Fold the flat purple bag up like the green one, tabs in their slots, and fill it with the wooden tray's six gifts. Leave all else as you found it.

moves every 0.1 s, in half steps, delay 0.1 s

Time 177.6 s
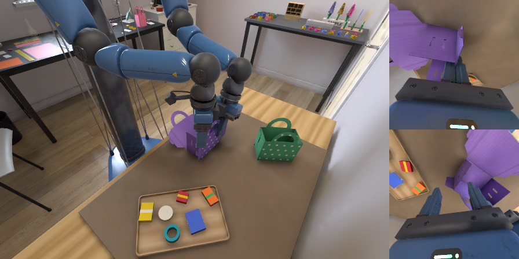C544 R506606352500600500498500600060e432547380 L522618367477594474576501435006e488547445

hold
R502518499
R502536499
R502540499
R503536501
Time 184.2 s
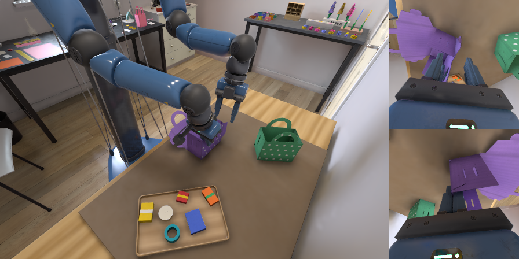C544 R514618358522594526424500565005e431547377 L528605376489598481593503462049e486549450

L497506502531428490500
L497504502526440493500
L498500501514464497500
hold
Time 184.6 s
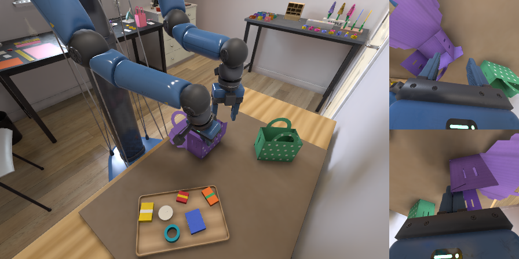C544 R514618358522594526424500565005e431547377 L528606376499600498600501508060e485548444

L500500500
hold
L500502500
L500518500
L500534500
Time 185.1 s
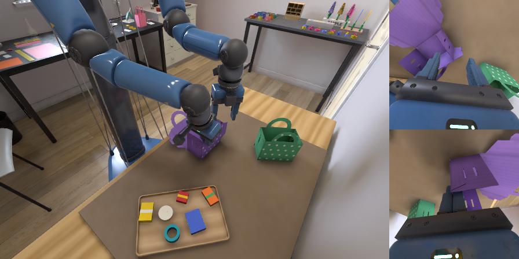C544 R514618358522594526424500565005e431547377 L528607376500600500599500513060e485547444

L500540500
L498536501
L489522501
L483506503500500500490
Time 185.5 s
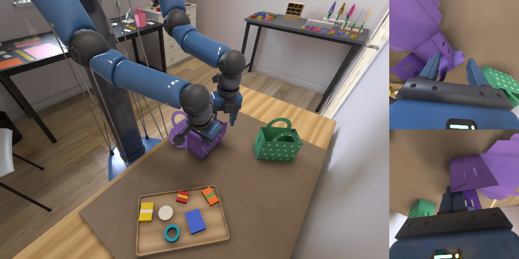C544 R514618358522594526424499565005e431547377 L528615376500600500599500513060e485547443

L487500505
L492500511500500500480
L494500510500496500500
L495500507500486500470
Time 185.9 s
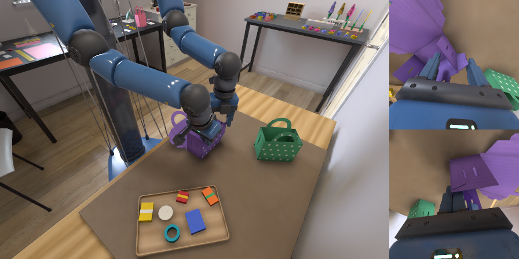C544 R514618358522594526424500565005e431547377 L525615378500600500599500513060e483548445

L497500499500456500500
L500500496500426500489
L499500498500412500500
L497500499500414500478
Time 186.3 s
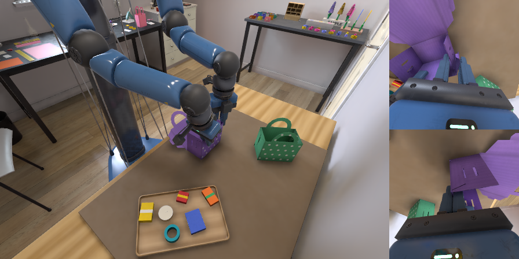C544 R514618358522594526424500565005e431547377 L525616378500600500590500544022e483549446

L497500499500446500500
hold
hold
L498500501501502502514
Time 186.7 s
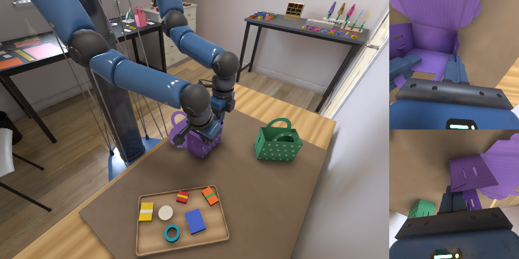C544 R514618358522594526424500565005e431547377 L524616378500600500565500576002e483549446

hold
hold
hold
hold
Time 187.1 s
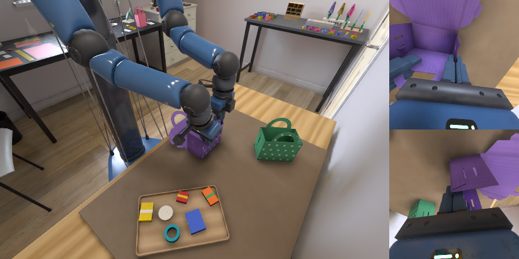C544 R514618358522594527424499565005e431547377 L524616378500600500564500576006e483549446

hold
R500502500500500500511 L502494499
L502472499
L499450503499504498505
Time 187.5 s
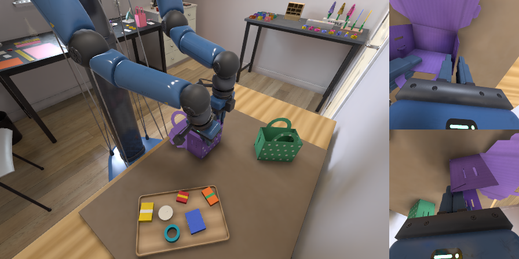C544 R514618358522594526424500565005e431547377 L524614378500600501565500576016e483549446

L488458520494526490500
L477478540488550479511
L469494552486566471500
L465502556485574469509
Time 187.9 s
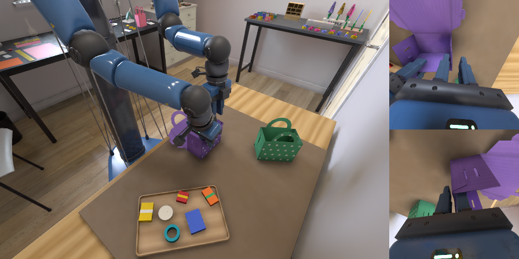C544 R515619358522594527424499565016e431547377 L521607383510599493582496557027e477552454

L460510556484578468500
L458518551484578468506
L455526546484578468500
L450530542484578468507
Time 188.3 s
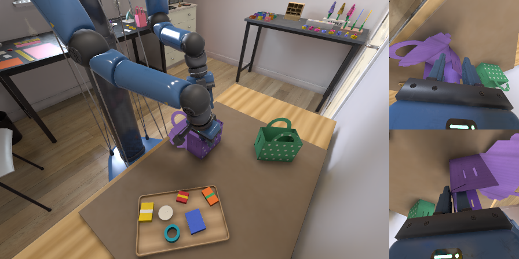C544 R514618358522594527424500565016e431547377 L512610395523593471597477504039e463556479

L446536539484578468500
L445538537484576468504
L450534533484564472500
L459526525488552479500
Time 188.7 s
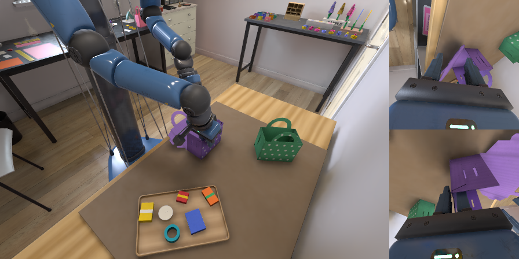C544 R514618358522594526424500565016e431547377 L500618404521583448577453456050e451551501

L478516514493530488500
hold
hold
hold
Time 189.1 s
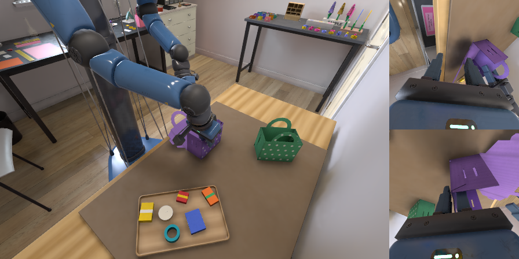C544 R514618358522594526424500565016e431547377 L496620406517579441564445446050e446549506

R490466490 L487504477
R478434478 L478510453
R463432463498500501500 L488518445
R448444456496500505500 L503524448500502500497
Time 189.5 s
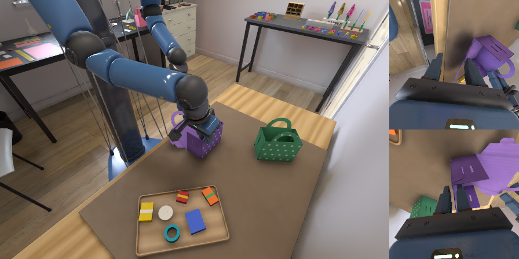C544 R511609355522594526424500565016e428548377 L494622400517579441564445446050e451550504

R423460465482500517500 L513526454502502499497
R405472482469500526500 L518522458
R408478494465500528500 L519504469
R421482498471500525500 L519486480498500501475
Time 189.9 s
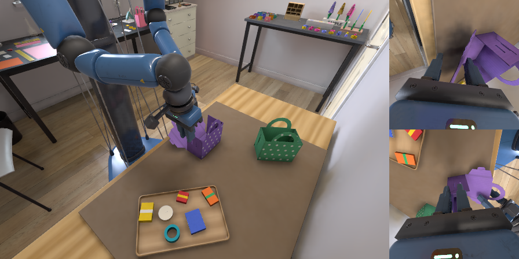C544 R494601349510599511424500565016e420551380 L497627390517579441563446445047e457554495

R454490500484500516500 L517480486
L516480484500498500485
L514484483
R501502497 L511488487502500499497
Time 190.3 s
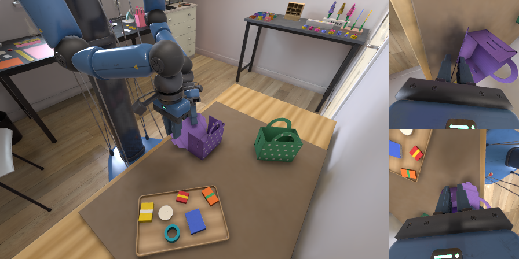C544 R486599349500600500424500565016e415553384 L500623386517579441564445446018e458554491

R499500498498500501500 L510488492
L507492496500500500491
L502496499
hold
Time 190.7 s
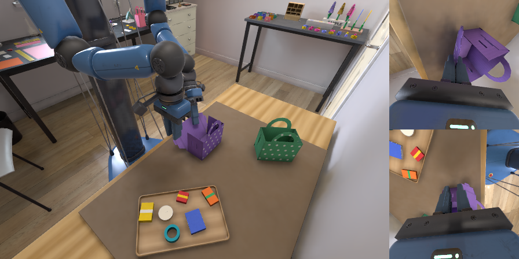C544 R486599348500600499424500565016e415553384 L502621384517579441563445445006e458555489

hold
L500502500
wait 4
R500500500
hold
hold
L510490492512500514500
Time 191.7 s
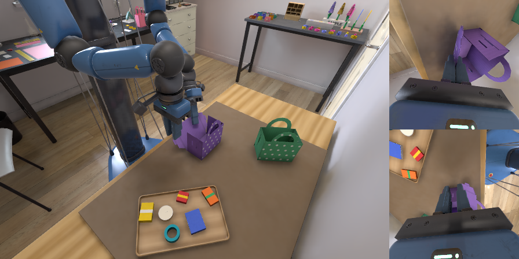C544 R486599348500600499424500565016e415553384 L502621384517579441563445446006e458555489

R501502502 L520478482522500527500
R513506507 L524470477525500529500
R522508511 L523470480525500529500
R518506508 L522468481525500529500
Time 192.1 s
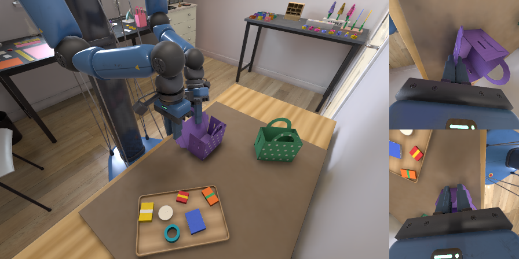C544 R487600349500600499424500565016e416553384 L505617382505587451570462440006e463556479

L522468481525500529500
L520468482525500529500
L517470486524500526500
L511480491513500516500
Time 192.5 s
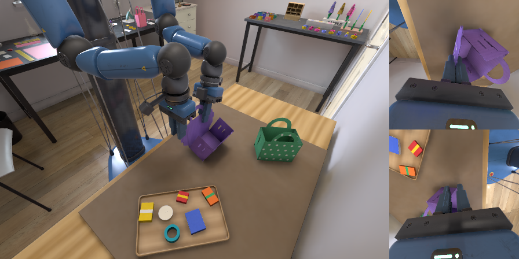C544 R489601350500600499424500565016e417552384 L510610377484594469576491435005e474554462

hold
hold
L498500501
hold
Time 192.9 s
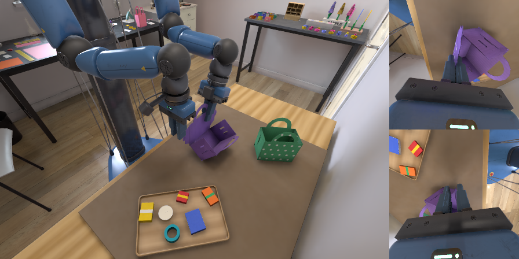C544 R489601350500600500424500565016e417552384 L512608376478594474576500435005e478553457

hold
R502502499500496500500
R508516502502480499500
R515528506503464501497
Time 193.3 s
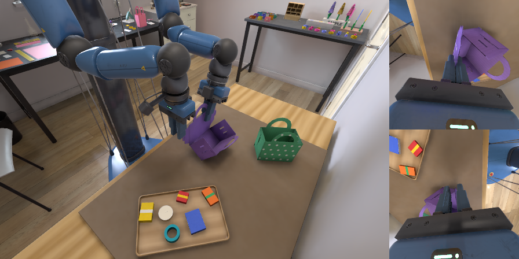C544 R489601350500600499423500564016e417552384 L512608376478594474576500435005e478553457

R512530505500466500500
R506526503500478500500
R501518502500488500500
R500508500500494500487
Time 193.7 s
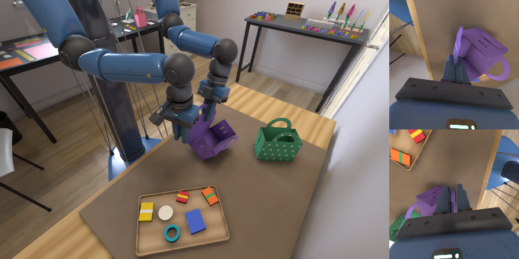C544 R492607351499600500411499546013e419552383 L512608376478594474576500435005e478553457

hold
hold
R500500500
R502500499500492500500
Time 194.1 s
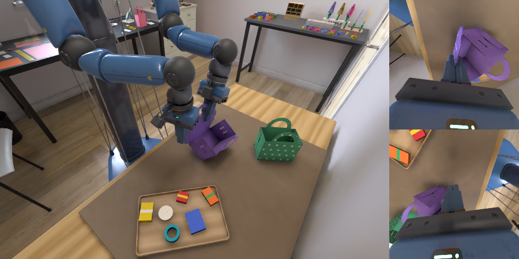C544 R492608351499600501410499543000e419552383 L512608376478594474576500435005e478553457

R508500498499450498500
R514500497499408498500
R518500499500390500500
R518500504500386500500
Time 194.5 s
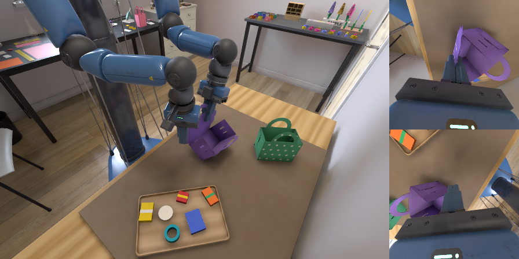C544 R493608351500600500400500508000e420551383 L512608376478594474576500435005e478553457

R516500507502386499500
R514500508502394499510
R508500507501432497507
hold
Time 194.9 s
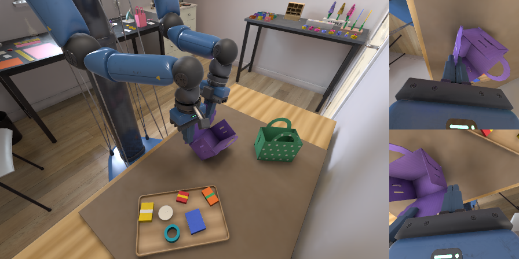C544 R497608352499600500427500431000e423550382 L512608376478594474576500435005e478553457

hold
R500498500500500500500
R504500507
R507500512500504500500
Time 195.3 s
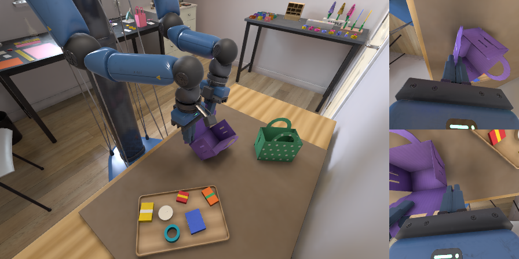C544 R497608352500600500435500424004e423550382 L512608376478594474576500435005e478553457

R500500512500524500500
R490498508500548500500
R489498509500574500500
R491500509500588500500
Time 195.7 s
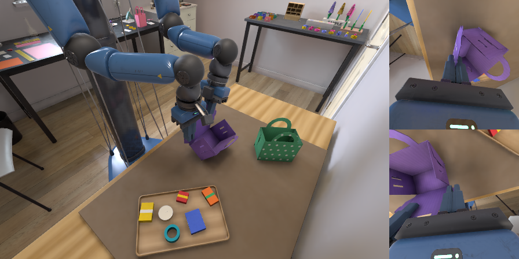C544 R497608354500600500426500433004e422551383 L512608376478594474576500435005e478553457

R496500509500560500500 L499500498500500500500
R499498503500522500504
R500492488502508499500
R501482477502512499508
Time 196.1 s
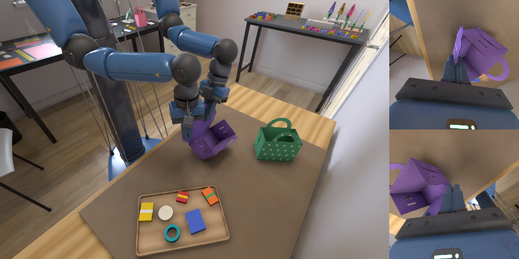C544 R496608355500600500403500475004e421551384 L512608376478594474576500435006e478553457

R499462482501518502500 L500500500
R499446494503524501513
R499452507512544498500
R501468518522564495504
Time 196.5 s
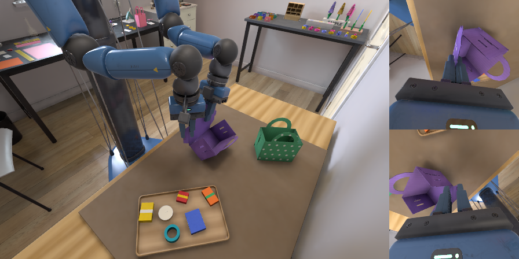C544 R496601352500600501401500489017e422551382 L512608376478594474576500435005e478553457

R502480524529574491500
R502488524533576489503
R503494521532570491500
R504494519527560492500
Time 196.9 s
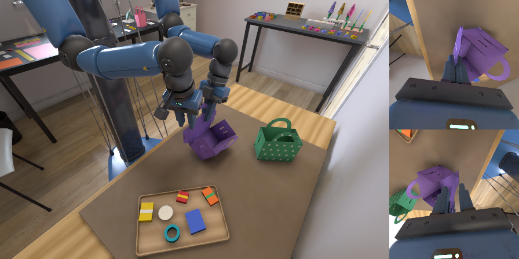C544 R496596357512597519409503541024e419552382 L512608376478594474576500435005e478553457

R501496511516536496500
hold
hold
hold
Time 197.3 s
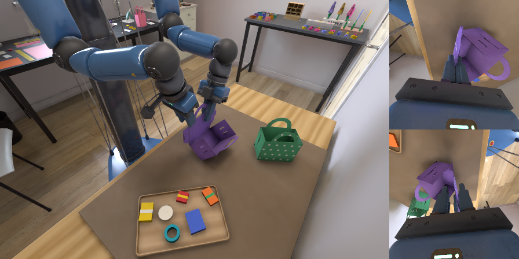C544 R497595359522594526424499565024e415553382 L512608376478594474576500435005e478553457

R515510519499500498495
R529522536499500498492
R526536534
R519544522499500498496
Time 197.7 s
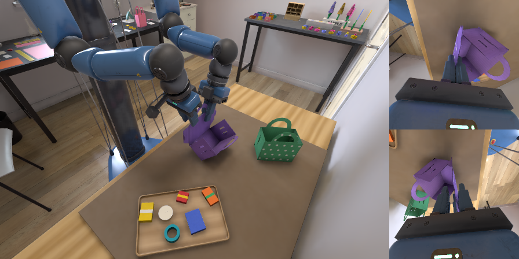C544 R500597363522594526424500565017e416553383 L512608376478594474576500435005e478553457

R512544514
R508536510
R506522506
R502510503500500500493
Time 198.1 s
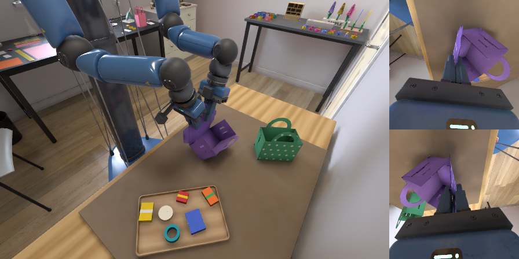C544 R503607367523594526424501565013e417553384 L512608376478594474576500435005e478553457

R501504502
L500500500500500500510
hold
hold
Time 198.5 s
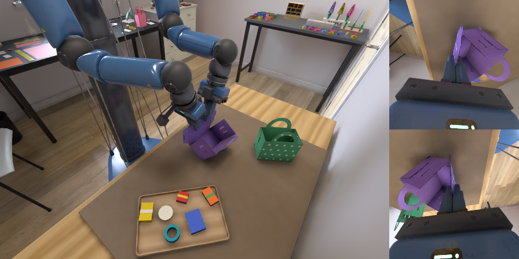C544 R503608367523594526424500565005e417553384 L512608376478594474576500435005e478553457

hold
hold
hold
L501494502
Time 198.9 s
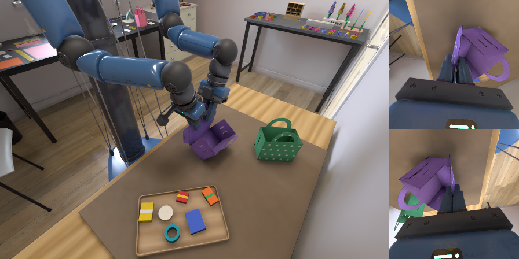C544 R503608367523594526424500565005e417553384 L512608376478594474576500435016e478553457

L507470508
L514448517502500499500
L525446532510500490500
L536458544523500480503
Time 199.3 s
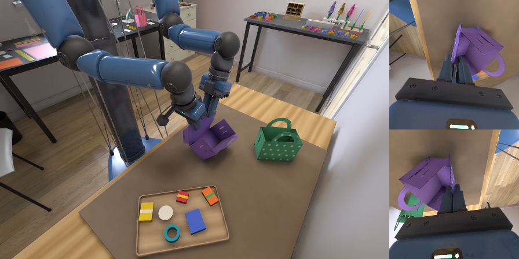C544 R503608367523594526424500565005e417553384 L513602378478594475576500435016e479553457

L544480554533500473500
L547500556536500471500
L539520545525500479500
L527530528511500491500
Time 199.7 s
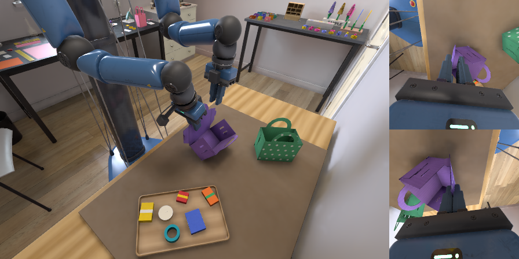C544 R503608367523594526424501565005e417553384 L522597389496600495576500435016e479552456

L514522517
hold
hold
L499500498
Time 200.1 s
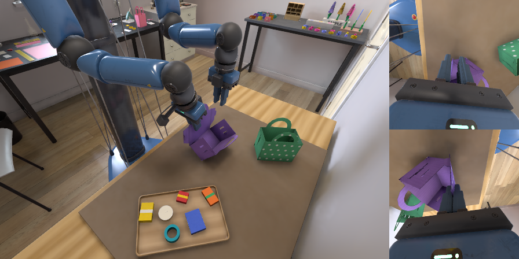C544 R504608367523594526424500565005e417553384 L526601393500600500576500435019e479553457

hold
hold
hold
L498516492499518498497
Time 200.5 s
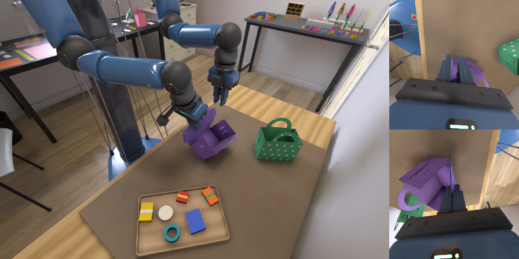C544 R503608367523594526424501565005e417553384 L526601393500600500576500435019e479553457

L495530487499536498500
L496532489499534498500
L501526493499524498495
L501516497500514500500
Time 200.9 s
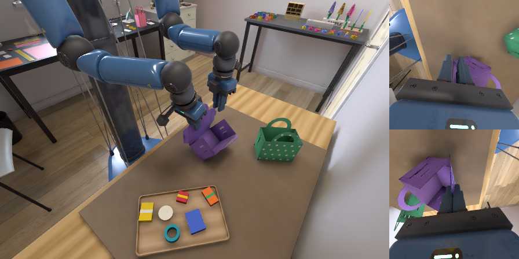C544 R503608367523594526424501565005e417553384 L525607391501600500560499420012e479552456

L500508500500508500487
hold
L500500500
L500500500
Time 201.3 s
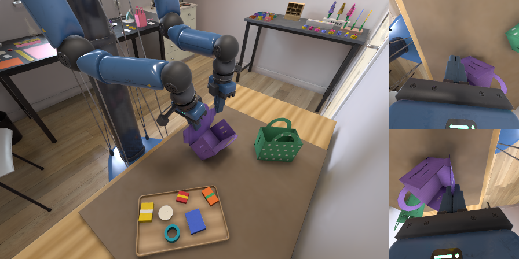C544 R503608367523594526424501565005e417553384 L525609391501600500556499417000e479552456

L502500499500508500500
L503500494500548500500
L506500485502590499500
L504500482502610499500
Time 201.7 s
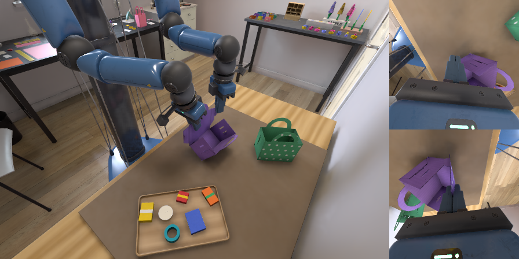C544 R503608367523594526424501565005e417553384 L526609389501600500533499406000e479552455

L499500482500614500500
L495500482500616500500
L494500485500608500510
L495500491500566500507
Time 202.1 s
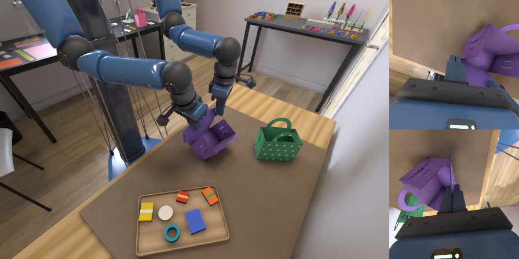C544 R503608367523594526424500565005e417553384 L526609385501600500450500413000e481551452

L499500498500522500500
L500500500500504500500
hold
hold
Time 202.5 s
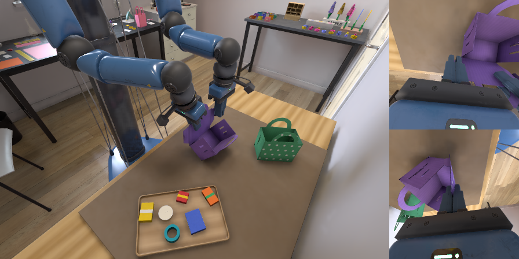C544 R503608367523594526424501565005e417553384 L525609385501600500434501425004e481551452

hold
L494500497
L488500495500496500500
L487500501500476500500
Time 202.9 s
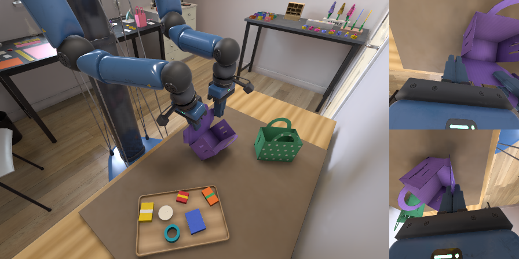C544 R503608367523594526424501565005e417553384 L525609384501600500435500424004e481551451

L489500509500452500500
L489500509498426501500
L490500506498412501500
L492500502500440500500
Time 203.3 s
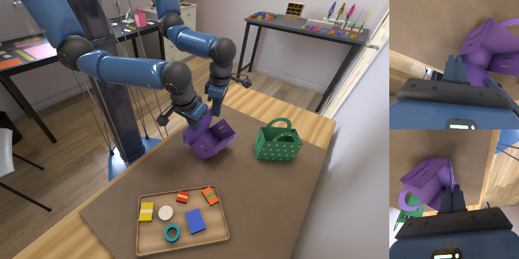C544 R503608367523594526424500565005e417553384 L522609385501600500472500404004e479552453

L497498499500478500504
L512490500500492500500
L523482501500490500508
R500500500500500500500 L521474500
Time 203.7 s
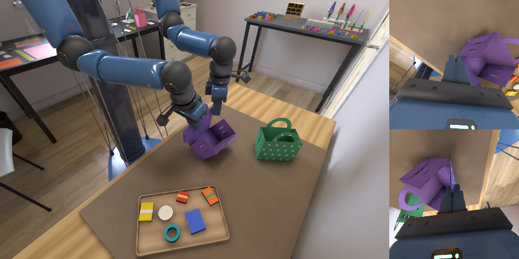C544 R503608367523594526424501565005e417553384 L523608386501600500493500400004e479552453

R498502501 L510468497500498500517
R494514506 L502466495
R490528510501500502500 L495468496500500500513
R488532511 L487480498500498500500
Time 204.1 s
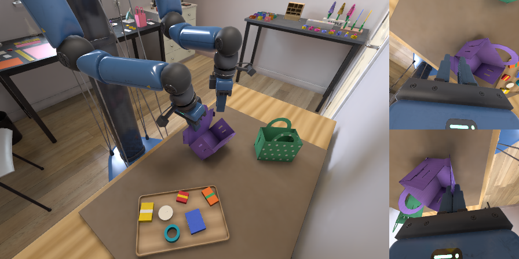C544 R503610368523594526424500565005e416553384 L525601385501600500495500400028e481551452

R490532508 L481494499500496500512
R493528504 L476504502501494502500
R497522502 L474508503501494502511
R498514501 L476510502500494500500
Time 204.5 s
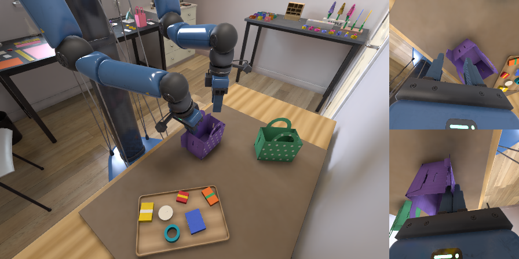C544 R501617369522594526424500565005e415553385 L521600385501600500499500400053e479551452

R498508501 L478512501500496500500
R498506501 L483518503
L491522500500498500500
L497522499
